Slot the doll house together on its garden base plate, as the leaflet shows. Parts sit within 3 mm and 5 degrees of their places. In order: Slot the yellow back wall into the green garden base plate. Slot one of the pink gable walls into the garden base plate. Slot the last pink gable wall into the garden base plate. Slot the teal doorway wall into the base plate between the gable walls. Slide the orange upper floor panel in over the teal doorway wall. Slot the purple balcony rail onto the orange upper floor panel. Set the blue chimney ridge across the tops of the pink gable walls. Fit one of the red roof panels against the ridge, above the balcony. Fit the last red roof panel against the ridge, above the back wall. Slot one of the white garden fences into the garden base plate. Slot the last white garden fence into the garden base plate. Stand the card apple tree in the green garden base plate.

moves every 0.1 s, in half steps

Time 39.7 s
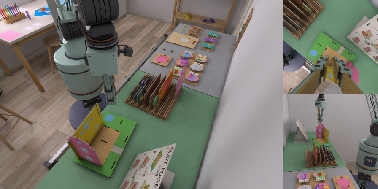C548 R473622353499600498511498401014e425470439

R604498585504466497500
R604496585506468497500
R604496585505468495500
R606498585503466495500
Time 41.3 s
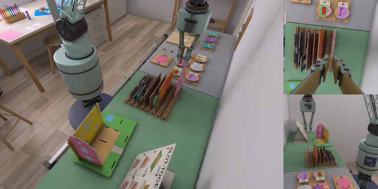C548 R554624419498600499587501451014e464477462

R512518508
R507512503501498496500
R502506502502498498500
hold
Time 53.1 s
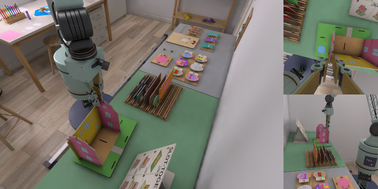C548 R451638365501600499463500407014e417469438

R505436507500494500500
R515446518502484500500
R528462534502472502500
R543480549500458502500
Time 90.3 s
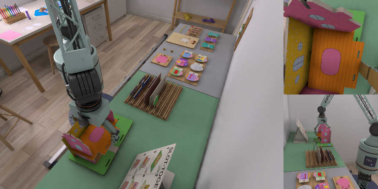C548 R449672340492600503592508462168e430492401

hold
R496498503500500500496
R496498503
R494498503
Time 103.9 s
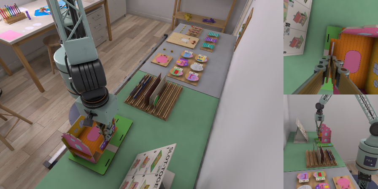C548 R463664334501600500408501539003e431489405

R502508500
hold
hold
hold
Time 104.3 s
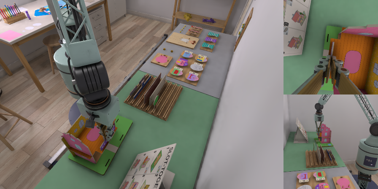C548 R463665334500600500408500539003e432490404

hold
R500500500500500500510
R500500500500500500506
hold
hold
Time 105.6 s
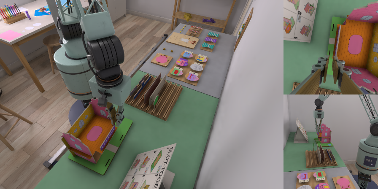C548 R475652349499600499408500539012e435481420

R555496618
R544504622504502497500
R534508626504506497500
R529510629506508497500
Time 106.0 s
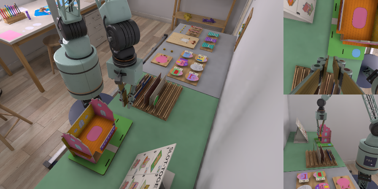C548 R484652374499600498409500541015e439476435

R527510629506508499500
R524512628506506499500
R528512627504506499500
R532512626504506499500
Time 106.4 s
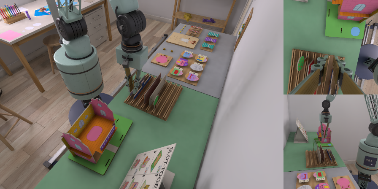C548 R490654400499600498411501545015e442472448

R536514626506504499500
R540516623
R543520616506502497500
R540522603
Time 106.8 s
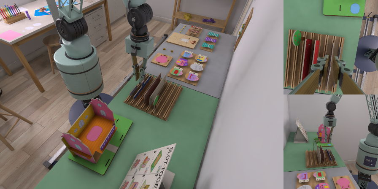C548 R498657425499600497412501547015e448470460

R530526576
R518528544
R507524519
R505516507
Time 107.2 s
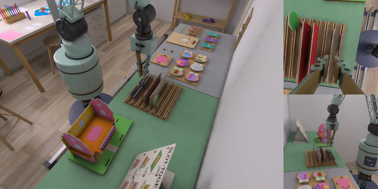C548 R503662436500600498412501547015e455472463

R503510504
hold
R500502502502500500500
hold
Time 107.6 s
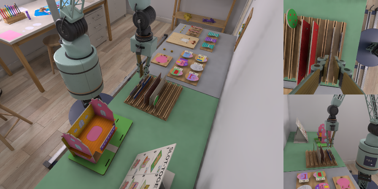C548 R503663437500600500412500548015e456473462

hold
hold
R500516500
R502534500
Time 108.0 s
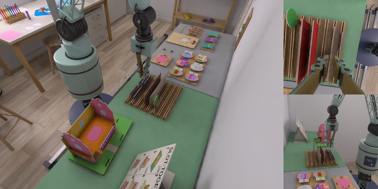C548 R503664437500600500412500548015e457474461

R502554500
R500558502
R500554500
R500540500
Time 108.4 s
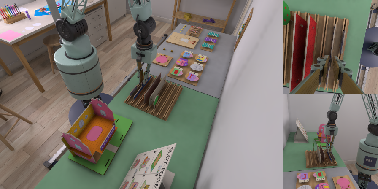C548 R503675437500600500412500548015e467480456

R500520500
hold
hold
R500500500
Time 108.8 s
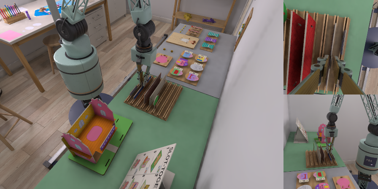C548 R503678437500600500412500548015e469482455

hold
R500500500500500500485
hold
hold
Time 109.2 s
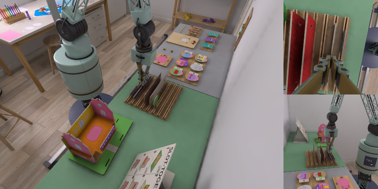C548 R503678437500600500412500548003e470482455

hold
hold
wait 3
R500478500
R500456500
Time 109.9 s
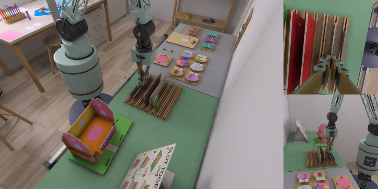C548 R503677437500600500412500548003e468481455

R498436498500498500500
R497434494500494500500
R487434486500484502500
R479440475500470502500
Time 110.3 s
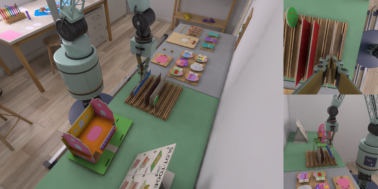C548 R502663436500600500410501543003e456473461

R471446464500456502500
R464448458500448500500
R461450452500440500500
R458450448498434502500
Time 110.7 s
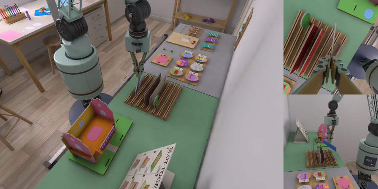C548 R496652427502600501400502508003e442468462

R458450446498432502500
R456450445496434503500
R455450441496434503500
R452448437496432503500
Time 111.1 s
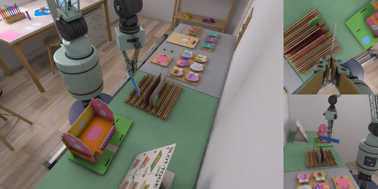C548 R487641416502600501408502460003e430464463

R452448433497432505500
R449448432497432505500
R451450429497432505500
R451448427498432502500
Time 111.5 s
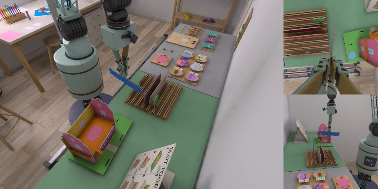C548 R476630402501600501438502422003e421462463

R451450427498434502500
R450454425496434503500
R452456423494432503500
R452458421494432503500
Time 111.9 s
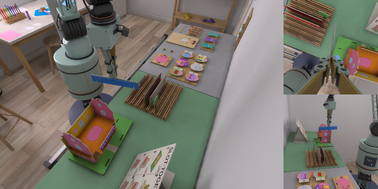C548 R466620387502600501482502402003e414461462

R454462421497432505500
R454466421497432505500
R455470418496432503500
R456474420496430503500
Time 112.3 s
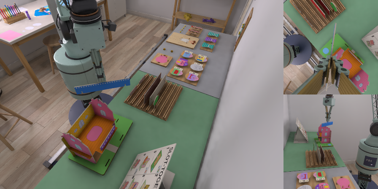C548 R457612371501600501530501405003e411462457

R460482420496428503500
R462488421496428503500
R462494423496432503500
R465502429496436503500
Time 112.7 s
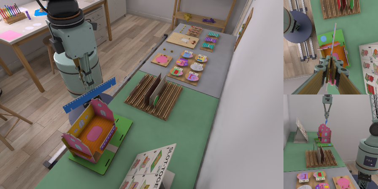C548 R449609355501600501573500432003e411464448

R471512438496446501500
R477518447496458501500
R485526462496472501500
R492530479498486502500
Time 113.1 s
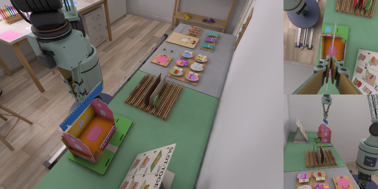C548 R444612344501600501591500458003e411467439

R497526492498494502500
R499516496
hold
R502504498
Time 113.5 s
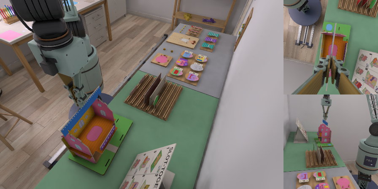C548 R443616343500600500592500461003e411468437

R500502500
hold
hold
R498508500
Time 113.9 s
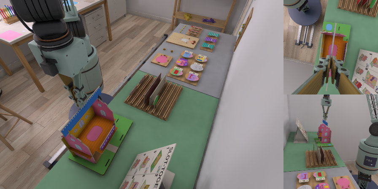C548 R443616343500600500592500461003e411468437

R498518498
R498526498
R500526500
R500524500
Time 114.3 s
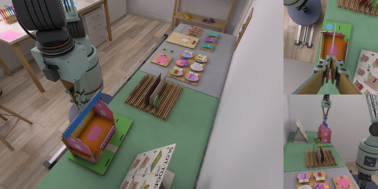C548 R443622343500600500592500461003e412469434

R500522500
R500520500
R500520500500500500500
R500518500
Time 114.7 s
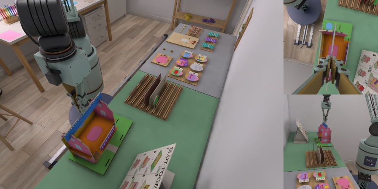C548 R443625343500600500592500461003e413470433

R500516500
R500510500
hold
hold
hold
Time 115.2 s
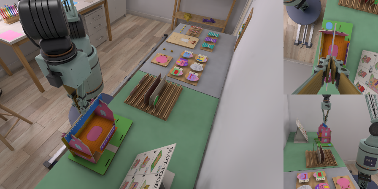C548 R443627343500600500592500461003e413471432

R500502500500500500510
R500502500500500500508
hold
R500500500
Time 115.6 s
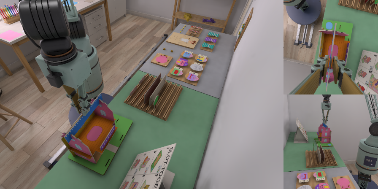C548 R443627343500600500592500461014e413471431

R500488500
R500468500
R503454506
R510450512502500502500
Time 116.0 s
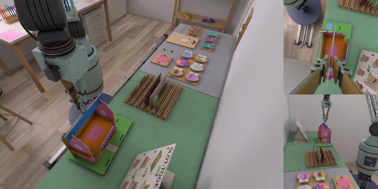C548 R443620343500600500592500461014e412469435

R526462530503500506500
R546478555506502513500
R564496578507502519503
R576506588508504521500
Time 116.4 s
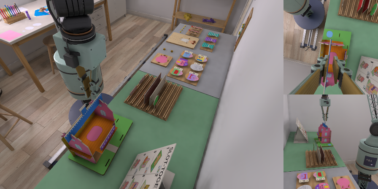C548 R453617355490599503591510460017e417467441

R578514596506504523500
R578520598504502522500
R578524598501502520500
R575528594499502518500
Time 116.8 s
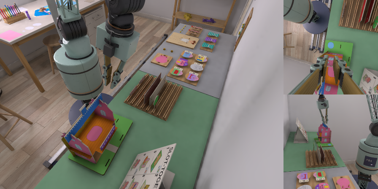C548 R469620375474597503587524458017e430468446

R575530590499502516500
R575532590497502517500
R573532591495502515500
R573536591492500514500
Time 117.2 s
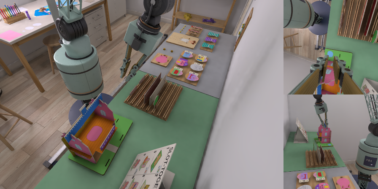C548 R485627394462592498583533456017e445471451

R572536589492500512500
R574538588490500512500
R577540590488500512500
R577544590486500511500
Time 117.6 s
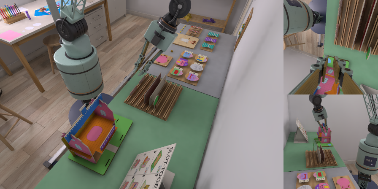C548 R500635412453587488580537453017e462477459

R577546590483500509500
R575546590481498507500
R579550592481496507500
R581552591479496506500
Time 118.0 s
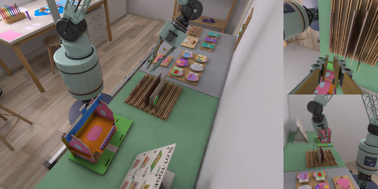C548 R516644431447581474578535449017e482486471

R581556589474496504500
R579556590472494501500
R580560587469490497500
R580562584466488494500
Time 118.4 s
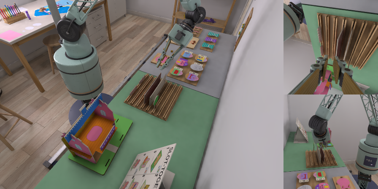C548 R532656450447572454581525446017e503500489

R579564580462486490500
R575566568463486488500
R562564554467486485500
R542554529477488486500
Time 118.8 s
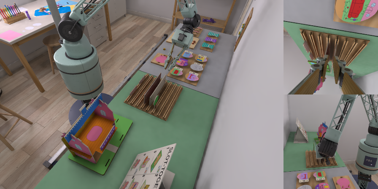C548 R546669463457560433586505449017e518517510

R520538509488490490500
R505524491495494495500
R499514492
R499508496
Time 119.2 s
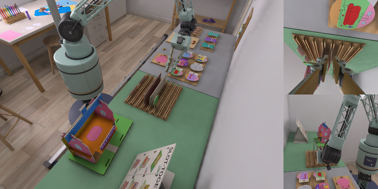C548 R548673462461558429588501452017e522522514

hold
hold
R500502500500500498500
hold
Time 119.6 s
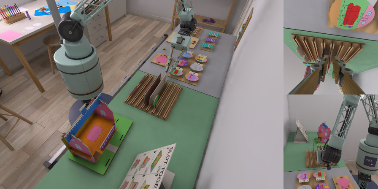C548 R548674462461558429588500452017e521522514

R500500500
hold
hold
hold
R494510489
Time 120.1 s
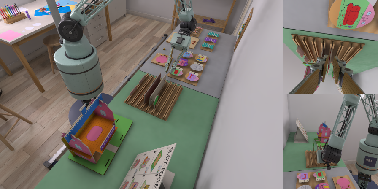C548 R548673462461559429588500452017e521522514

R488520476
R482530465
R479530461502500500500
R480528465
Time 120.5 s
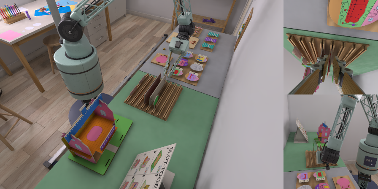C548 R544679456461559429588500452017e523524510

R485520472
R492512487
hold
R500500500
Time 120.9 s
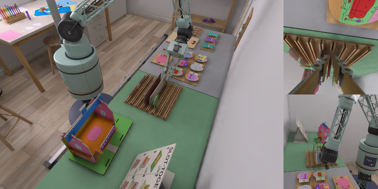C548 R542682452461559429588500452017e524525508

R500500500500500500483
hold
hold
hold
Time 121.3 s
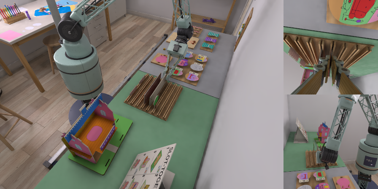C548 R542682452461559429588500452003e524525508

hold
hold
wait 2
R500478500
R500456500
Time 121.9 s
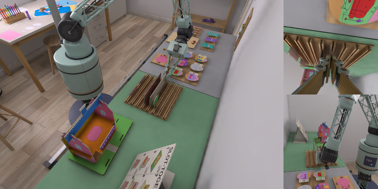C548 R542681452461559429588500452003e524524508

R500436500
R499426496500502500500
R495408481498508502500
R487396462498516502500
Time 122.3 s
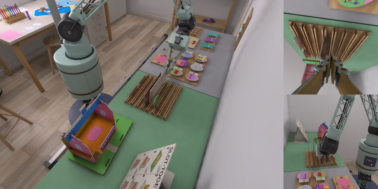C548 R542665451461560430587500451003e515513505

R478404435498528502500
R469418414498540502500
R462442401501548504500
R458456398501554504500
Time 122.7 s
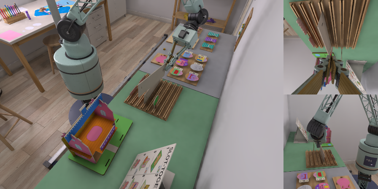C548 R536648435445562444572501430003e508505488

R456472398501556504500
R454482402501556504500
R453492403502556502500
R451496403504556501500
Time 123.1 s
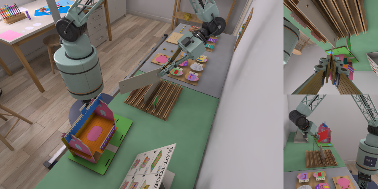C548 R527643415427563472538504408003e507508463

R449498403504554501500
R449500407506552501500
R448502412506550501500
R446502414508550501500
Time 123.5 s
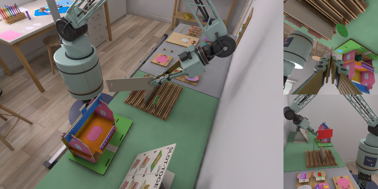C548 R517643396423564506500509400003e501514436

R446504414508550501500
R444504414510550498500
R442506415510552496500
R441504417510552496500
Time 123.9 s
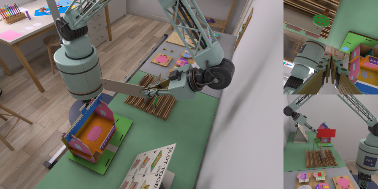C548 R505643378433563538464516408003e490521410

R441502419511550494500
R441500421511550494500
R440498421511552492500
R440498421513552492500
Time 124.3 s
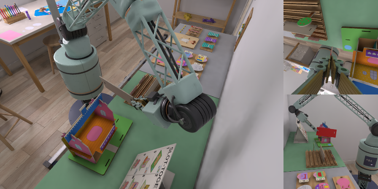C548 R493643362455562564434525429003e472527388

R438496422512552490500
R440494423512552488500
R436490424512554486500
R438488422513554483500
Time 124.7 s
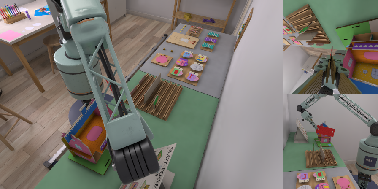C548 R481642345488558580415536461003e449533370

R436486422513556481500
R435484420513558480500
R431482421510560476500
R429480419510562474500
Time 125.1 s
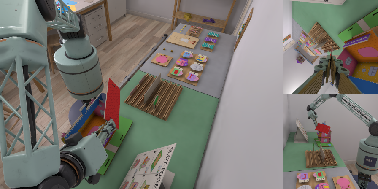C548 R467639329529550582414551500003e421536359

R427480419507562472500
R425484420505560471500
R423492430501552473500
R421508443500540480500
